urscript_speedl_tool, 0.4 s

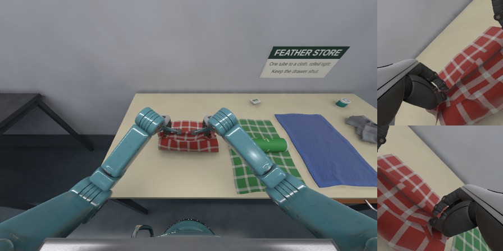R 88 479 370, 0 100 1, 0 -1 100, 0, tips 19 42 123, 26 56 125, 5 55 124. L -102 478 371, 0 100 1, 0 1 -100, 0, tips 13 -47 122, 24 -54 125, 3 -55 125. Base. Head 0 49. Camera 1372, 0 75 66, 100 0 0

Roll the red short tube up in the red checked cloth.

speedl(in_tool([0.000, 0.009, 0.004, 0.01, 0.00, 0.00]), a=5) # right
rq_move(255) # right
set_thumb([0.000, 0.000, 0.000]) # right
set_index([0.000, 0.000, 0.000]) # right
set_middle([0.000, 0.000, 0.000]) # right
speedl(in_tool([0.001, -0.010, 0.002, 0.00, 0.00, 0.00]), a=5) # left
rq_move(255) # left
set_thumb([0.000, 0.000, 0.000]) # left
set_index([0.000, 0.000, 0.000]) # left
set_middle([0.000, 0.000, 0.000]) # left
set_base([0.000, 0.000, 0.000])
set_head([0.00, 0.00])
